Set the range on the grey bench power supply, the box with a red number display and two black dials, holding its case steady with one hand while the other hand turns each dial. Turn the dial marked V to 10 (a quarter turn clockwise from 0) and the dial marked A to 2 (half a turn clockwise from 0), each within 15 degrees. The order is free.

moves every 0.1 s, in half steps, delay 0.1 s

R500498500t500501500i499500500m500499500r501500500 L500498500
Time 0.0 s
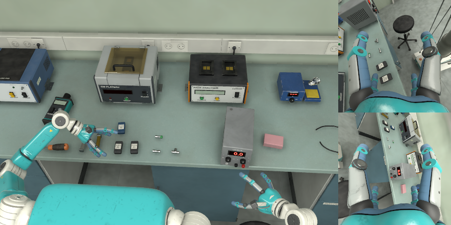C550 R561770391446544572575486565126t500427623i572500623m500572623r428500623e563798310 L426799462579559482503466406126t500573623i573500623m500427623r427500623e335791425

R505500505500502502500t500509500i491500500m500491500r509500500
R516504513499502504500t500512500i488500500m500488500r512500500 L500498498
R535510530496506510500t500511499i489500499m500489499r511500499
R556518552493510515500t500508499i490500499m500490499r510500499
R566524564492512521500t500506500i489500500m500489500r511500500
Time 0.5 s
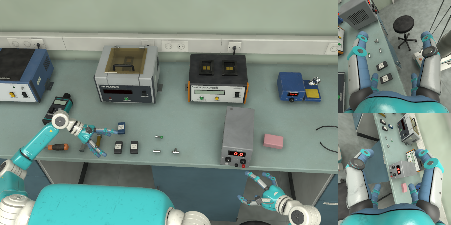C550 R567772396446543573578491562106t500440623i559500623m500559623r441500623e565798312 L426799462579559482503466406126t500573623i573500623m500427623r427500623e335791425

R568528568490514521500t500505500i488500500m500488500r512500500
R564532568490514521500t500505500i488500500m500488500r512500500
R561534569492516521500t500506500i488500500m500488500r512500500
R559538571490516523500t500508500i488500500m500488500r512500500
R557538570490516523500t500509500i488500500m500488500r512500500
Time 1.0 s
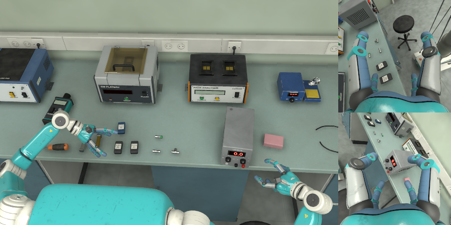C550 R585781415447538576584513552080t500449623i542500623m500542623r458500623e573797325 L426799462579559482503466406126t500573623i573500623m500427623r427500623e335791424

R553540572490516523500t500509500i488500500m500488500r512500500
R547544571490516523500t500511500i488500500m500488500r512500500
R545546572490516525500t500512500i488500500m500488500r512500500
R542548574490518525500t500512500i488500500m500488500r512500500
R538550575488518524500t500512500i487500500m500487500r513500500
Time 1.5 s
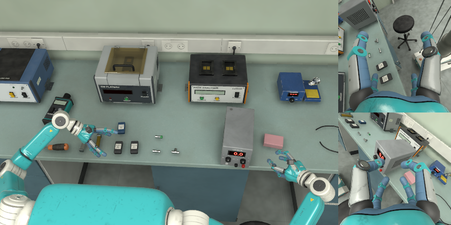C550 R599794436450533580585537538046t500466623i525500623m500525623r475500623e577796341 L426799462579559482503466406126t500573623i573500623m500427623r427500623e335791424

R532552574488520524500t500512500i494500500m500494500r506500500
R528554574488520524500t500512500i494500499m500494499r506500499
R526556575487522526500t500512500i496500500m500496500r504500500
R520556576487524526500t500506497i487500495m500487495r513500495
R514558575485524528500t500503500i498500500m500498500r502500500
